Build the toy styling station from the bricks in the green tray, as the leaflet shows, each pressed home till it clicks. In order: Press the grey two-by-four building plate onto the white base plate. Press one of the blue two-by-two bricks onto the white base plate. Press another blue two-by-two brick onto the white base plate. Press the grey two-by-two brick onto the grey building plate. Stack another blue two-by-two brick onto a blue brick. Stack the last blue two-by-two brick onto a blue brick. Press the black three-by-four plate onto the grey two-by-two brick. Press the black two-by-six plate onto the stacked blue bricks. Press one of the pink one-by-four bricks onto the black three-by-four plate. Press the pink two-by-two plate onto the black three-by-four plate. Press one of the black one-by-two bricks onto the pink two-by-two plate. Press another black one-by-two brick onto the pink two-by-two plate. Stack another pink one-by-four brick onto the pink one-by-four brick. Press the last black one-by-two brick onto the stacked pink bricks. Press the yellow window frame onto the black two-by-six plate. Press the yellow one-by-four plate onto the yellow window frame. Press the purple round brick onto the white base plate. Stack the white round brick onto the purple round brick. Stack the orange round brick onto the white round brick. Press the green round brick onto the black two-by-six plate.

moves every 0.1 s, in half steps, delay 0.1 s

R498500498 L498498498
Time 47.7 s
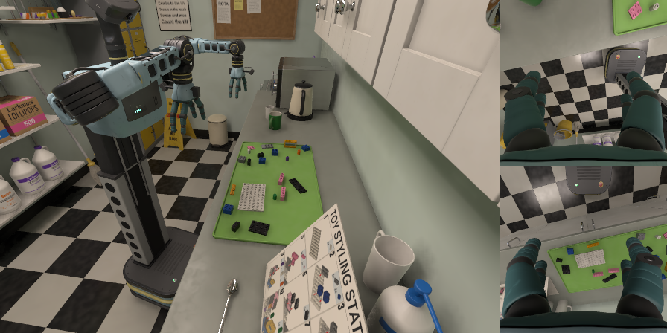C534 R445583441500600500534500594112t519434631i519566631m481566631r481434631e411541374 L481597579500600500466500406112t519566631i519434631m481434631r481566631e407544598

R498500488500498498500 L505500491
R501500471499498494500 L519502481
R508498442496496487500 L535516468
R515498410493492481500 L549536455
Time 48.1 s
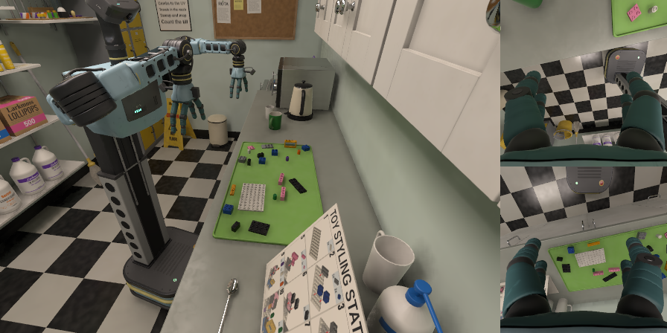C534 R446583437503600499533500594112t519434631i519566631m481566631r481434631e408542371 L484598576499600500466500406112t519566631i519434631m481434631r481566631e411545598

R522500381492490475500 L548550457
R527500358491488469500 L531556468
R528500343490486465500e385532432 L511542484
R527498337488486464500e379534441 L499524494
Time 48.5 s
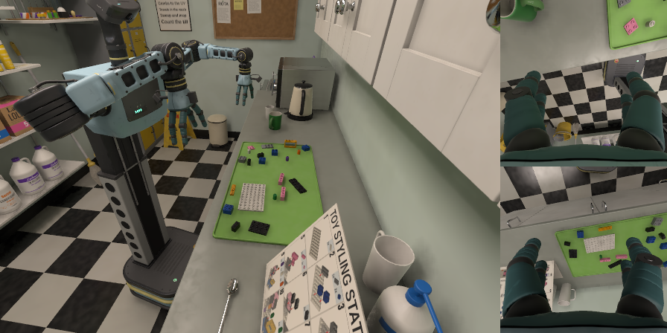C534 R452583415519598496527499596112t519434631i519566631m481566631r481434631e393547360 L491607571499600500466499406112t519566631i519434631m481434631r481566631e419549598

R527498335488486464500e374536452 L496506499
R527500335490486463500
R531502335490486463500
R531502335492486463500
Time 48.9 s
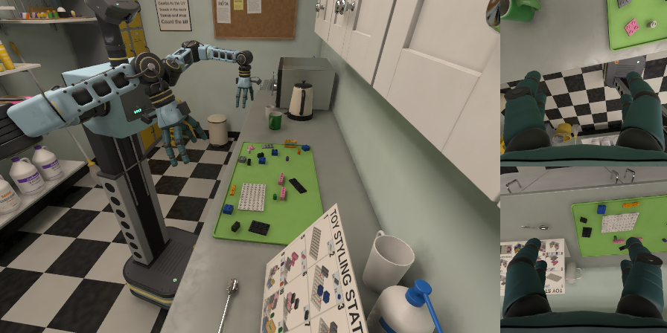C534 R456583392537593494519499598112t519434631i519566631m481566631r481434631e377551354 L491608571500600500466500406112t519566631i519434631m481434631r481566631e419549598

R530508343492488463500
R524516356494488466500
R517528388495492472500
R511534423497494480500
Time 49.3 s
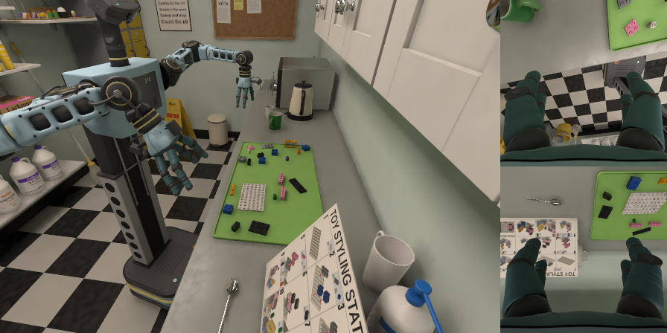C534 R462585364556582495510499600112t519434631i519566631m481566631r481434631e358558353 L491608570500600500466500406112t519566631i519434631m481434631r481566631e419549598

R505532461496498489500
R503518483
hold
hold
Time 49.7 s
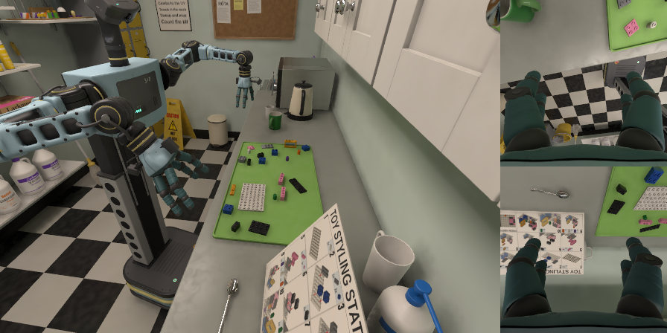C534 R464589359560580495509500600112t519434631i519566631m481566631r481434631e355560353 L491608570500600500466500406112t519566631i519434631m481434631r481566631e419549598

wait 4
R496498501 L496498501
hold
hold
hold
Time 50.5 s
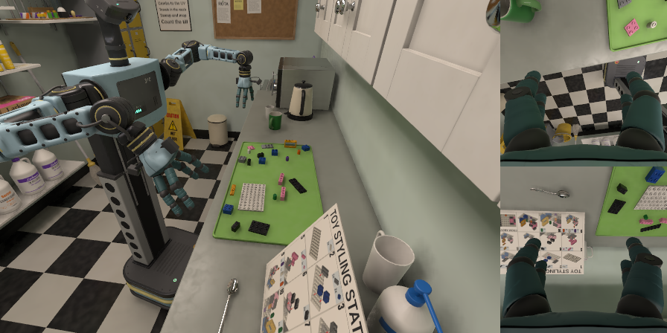C534 R463589359560580494509500600112t519434631i519566631m481566631r481434631e355560353 L491608571500600500466500406112t519566631i519434631m481434631r481566631e419549598

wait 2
Rt500494497i500506497m500506497r500494497
Rt500484492i500516492m500516492r500484492
Rt500476486i500524486m500524486r500476486
Rt500477484i500524484m500524484r500476484
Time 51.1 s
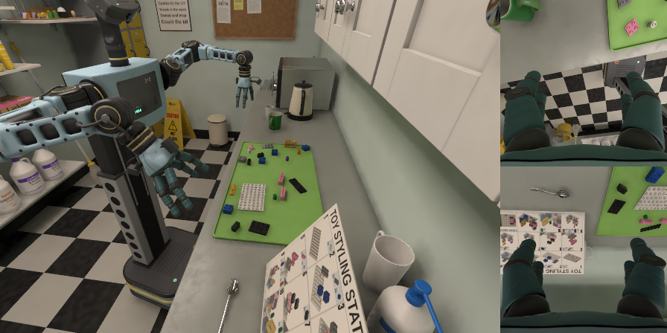C534 R463589359560580494509500600112t519424627i519574627m481574627r481426627e355560353 L491608571500600500466500406112t519566631i519434631m481434631r481566631e419549598

hold
hold
hold
hold
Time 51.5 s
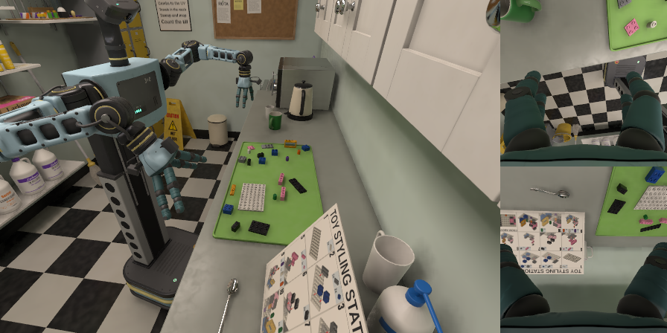C534 R463589358560580494509500600112t519406613i519594614m481594614r481406614e355560353 L491608571500600500466500406112t519566631i519434631m481434631r481566631e419549598

B501499500
B506495499
B515487499
B525477498
B534468497
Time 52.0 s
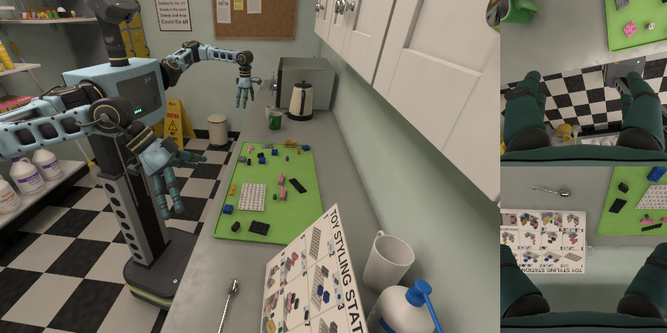C534 R465588356561579494509501600112t519405613i519594613m481594613r481406613e358560347 L492608567500600499466499406112t519566631i519434631m481434631r481566631e423549591

B542462496
B547458495
B549456495
R499498504 B548456495
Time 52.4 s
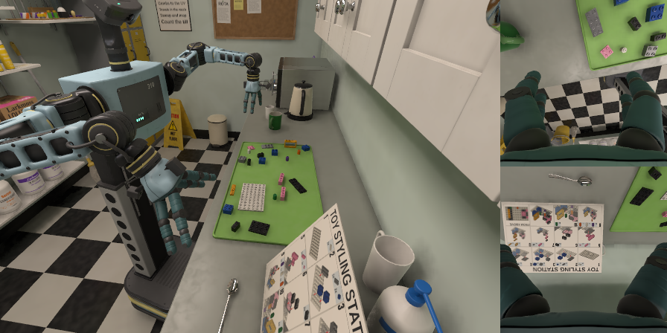C534 R475589331560580494511500599112t519405613i519594613m481594613r481406613e368560325 L505608543500600500464500407112t519566631i519434631m481434631r481566631e436549569

B546458496
B541463496
B534469497
B525477497
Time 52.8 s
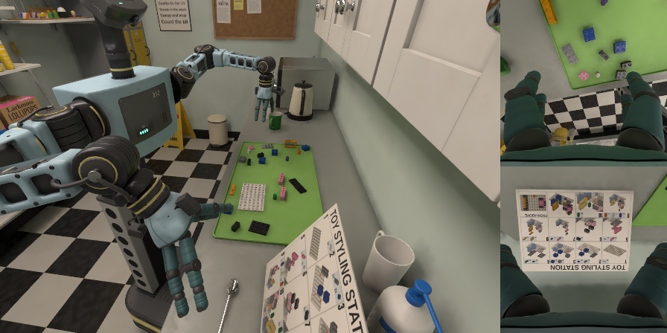C534 R484590310560580493511500599112t519405613i519594613m481594613r481406613e375560308 L516608522500600500463500407112t519566631i519434631m481434631r481566631e445549552

B515486499
hold
hold
hold
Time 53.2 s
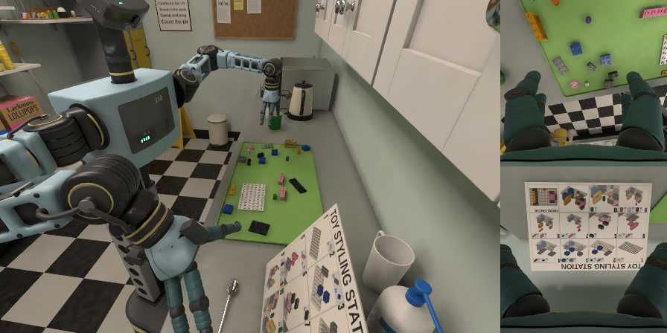C534 R487590301560580493512500599112t519405613i519594613m481594613r481406613e379560299 L521608512500600500463500407112t519566631i519434631m481434631r481566631e449549542

hold
hold
hold
hold
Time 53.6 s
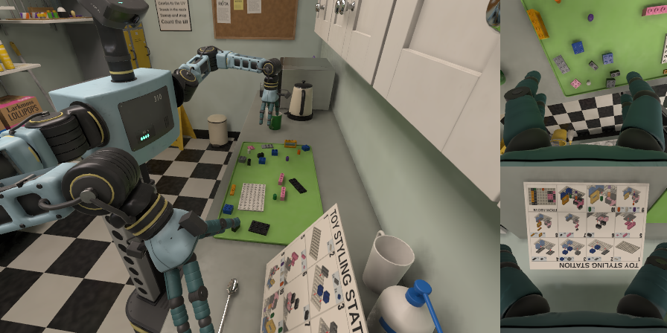C534 R487589302560580493512500599112t519405613i519594613m481594613r481406613e379560300 L521608513500600500463500407112t519566631i519434631m481434631r481566631e450549543

hold
hold
hold
hold
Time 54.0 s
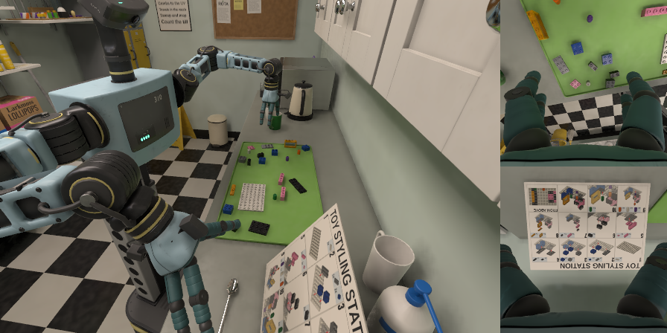C534 R487589302560579493512500599112t519405613i519594613m481594613r481406613e379560300 L520608513500600500463500407112t519566631i519434631m481434631r481566631e450549543

hold
hold
R496506501e500508500 L496506501e500508500
R496520501e500522500 L496520501e500522500
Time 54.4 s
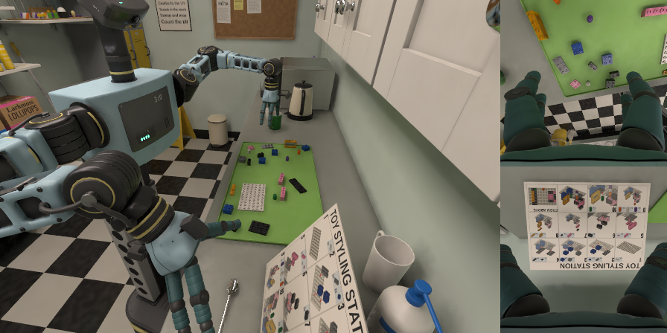C534 R487589302560580493512500599112t519405613i519594613m481594613r481406613e379560300 L521608513500600500463500407112t519566631i519434631m481434631r481566631e450549543

R496538501e502540500 L496540501e502540500
R498556500e500550500 L498556500e502552500
R500564500e500556500 L500564500e502556500
R498564500e500558500 L500564500e502558500
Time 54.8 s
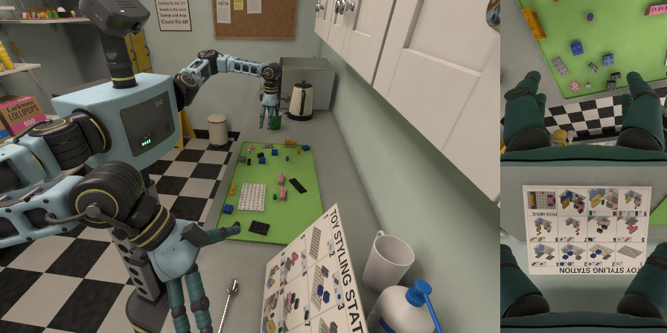C534 R487595302560580493512500599112t519405613i519594613m481594613r481406613e379565300 L520614513500600500463500407112t519566631i519434631m481434631r481566631e450554543

R498560500e500558500 L498560500e502558500
R496552501e502556500 L496552501e500556500
R498538500e504552499 L496538501e500554500
hold
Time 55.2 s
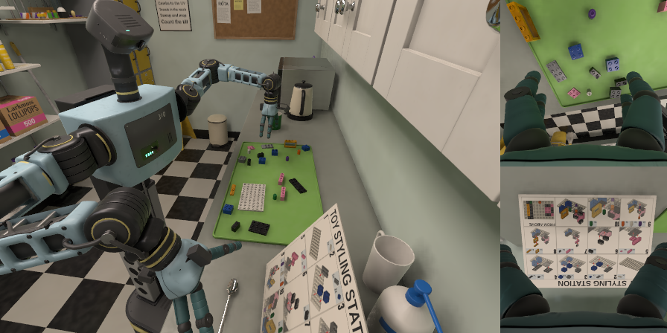C534 R487606302560580493512500599112t519405613i519594613m481594613r481406613e379575300 L521624513500600500463500407112t519566631i519434631m481434631r481566631e450564543

R498508500
hold
hold
E503502
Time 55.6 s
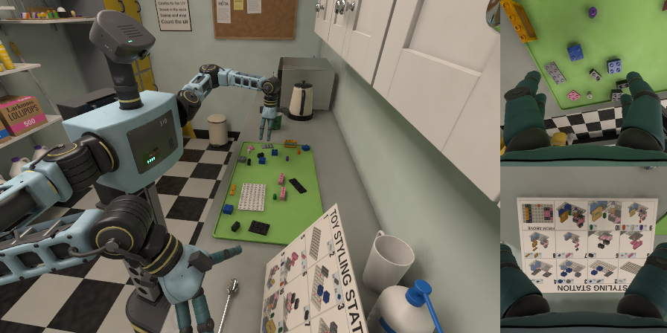C534 R487608302560579493512500599112t519405613i519594613m481594613r481406613e379579300 L521627513500600500463500407112t519566631i519434631m481434631r481566631e450568543

E519510
E542523
E559532
E556530
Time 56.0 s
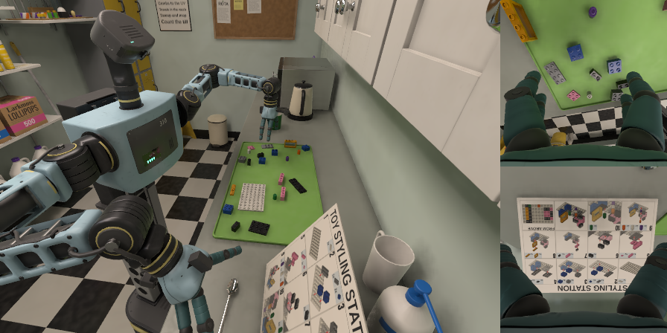C534 R487608302560580493512500599112t519405613i519594613m481594613r481406613e379579300 L521627513500600500463500407112t519566631i519434631m481434631r481566631e450568543

hold
hold
hold
hold
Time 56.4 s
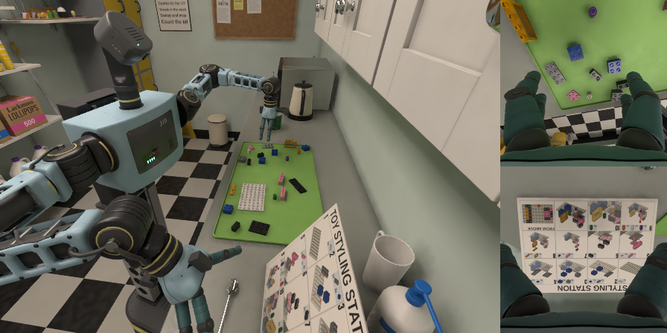C534 R487608302560580493512500599112t519405613i519594613m481594613r481406613e379579300 L521627513500600500463500407112t519566631i519434631m481434631r481566631e450568543

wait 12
R492488502502500508500 L498500504500498500500t500489500i500511500m500511500r500489500
R484478501503500518500 L498500508500496500500t500488500i500512500m500512500r500488500
R468476504506500540500 L497500512500492500500t500489500i500512500m500512500r500488500
R454482505506500560500 L497500518500488500500t500489499i500511499m500511499r500489499
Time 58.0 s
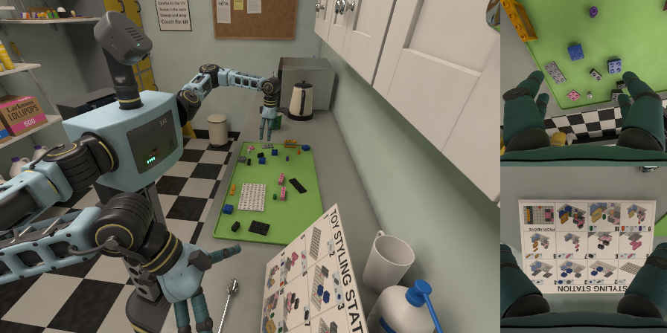C534 R486607302557582493512500599112t519405613i519594613m481594613r481406613e380578299 L521627514500600500464500407101t519558632i519441632m481441632r481559632e450568543

R443488509508500575500 L497500522500484500500t500489499i500511500m500511500r500489500
R441492509509500579500 L496502528500482500500t500488494i500511495m500511495r500489495
R449494509508500569500 L496504532500480500500t500486486i500512488m500512488r500488488
R459498508505500552500 L496508536500476500500t500484483i500516484m500516484r500484484
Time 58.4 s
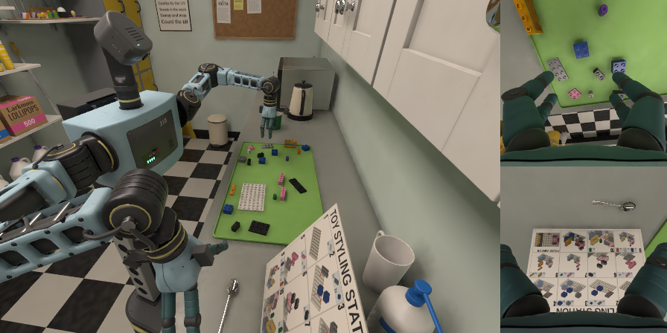C534 R476605303518598498512500599112t519405613i519594613m481594613r481406613e395575299 L520627518500600500473500404071t519542628i519456630m481456630r481544630e448567543

R474498504502500530500 L494512540500474498500t500487485i500515484m500515484r500485484
L493518544500472498500t500490490i500512488m500512488r500488488
L493524546500470498500t500497497i500508492m500508492r500492492
R496500500500500502500 L493534544502472500500t500497498i500503497m500503497r500497497
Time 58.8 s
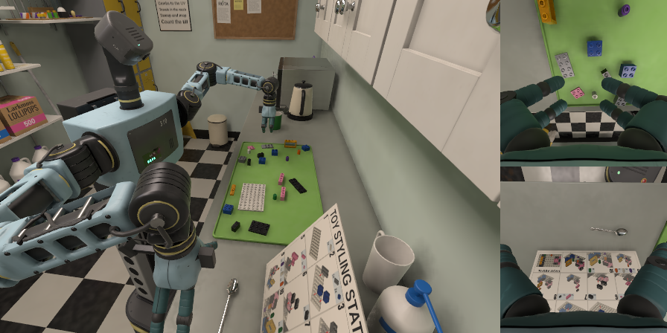C534 R472605304501600500512500599112t519405613i519594613m481594613r481406613e399574299 L520630524500600499488499401038t519526611i519472613m481472613r481528613e446565543

L496542538502474500500t500499499i500502498m500502498r500498498
R500500500 L496548534502478500500t500498498i500502499m500502499r500498499
L496550526500482500500i500501499m500501499r500499499
L495548520500486500500t500498499i500504498m500504498r500496498
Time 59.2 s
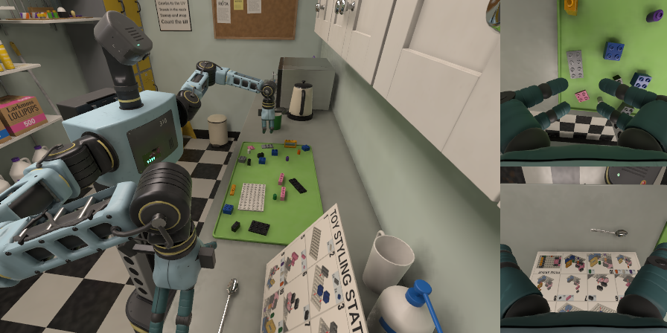C534 R472605304500600500512500599112t519405613i519594613m481594613r481406613e399574299 L519637531500600500503500400033t519524609i519475610m481475610r481525610e446565543

L495544514t500501500i500500499m500500499r500500499
L495542510500494498500
L498538506
L498534504
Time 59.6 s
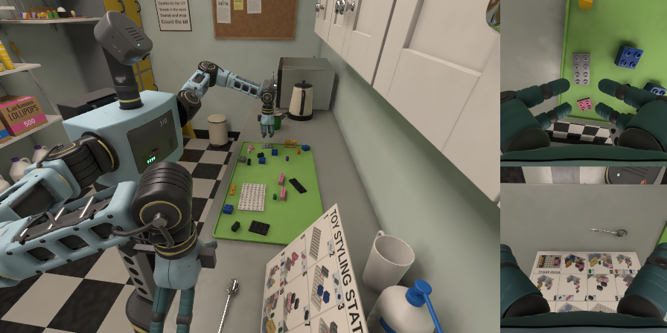C534 R472605304500600500512500599112t519405613i519594613m481594613r481406613e399574299 L519644533500600500508500400032t519524609i519476609m481476609r481524609e447566543

L498528502
L498522500500498500500
L498516500
L498512500
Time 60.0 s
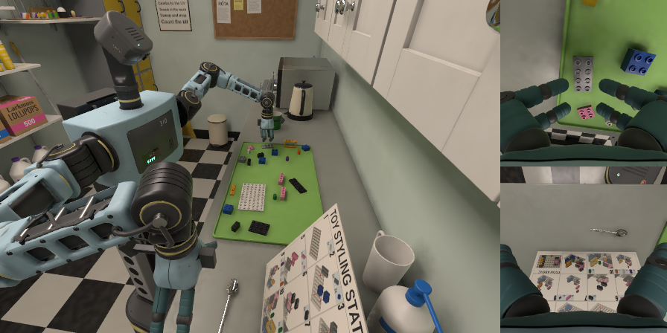C534 R472605304500600500512500599112t519405613i519594613m481594613r481406613e399574299 L519650534500600500509500400033t519525609i519475609m481475609r481525609e448567543

hold
hold
hold
hold
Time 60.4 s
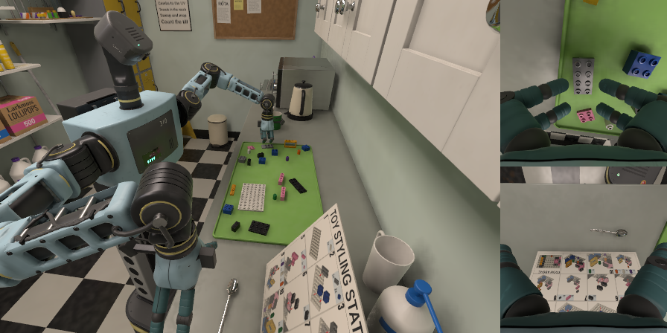C534 R472605304500600500512500599112t519405613i519594613m481594613r481406613e399574299 L519651534500600500510500400033t519525609i519475609m481475609r481525609e449567543

L498508500
L498518500502502500500
L498534500
L498540502
L498540502
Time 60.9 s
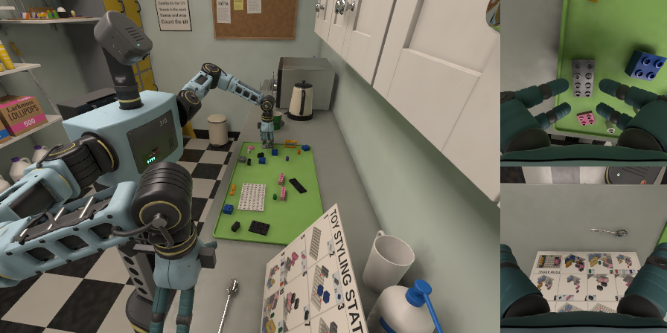C534 R472605304500600500512500599112t519405613i519594613m481594613r481406613e399574299 L519654534499600500509500400033t519525609i519475609m481475609r481525609e450568543

L498532500
hold
L498506500
L498500500
